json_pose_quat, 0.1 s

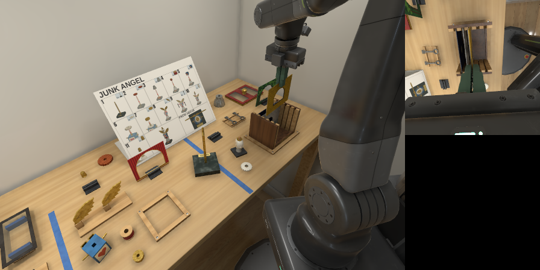R 49 -430 1094, -5 -4 -100, -60 80 0, 2. Base. Camera 339 221 1454, -1 -76 -65, -100 7 -7
{"arm": {"position": [0.049, -0.430, 1.094], "rotation": [0.031, 0.314, -0.949, 0.010], "gripper": 0.002}, "base": [0.000, 0.000, 0.000]}

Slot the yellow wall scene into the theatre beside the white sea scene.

{"arm": {"position": [0.050, -0.430, 1.084], "gripper": 0.003}}
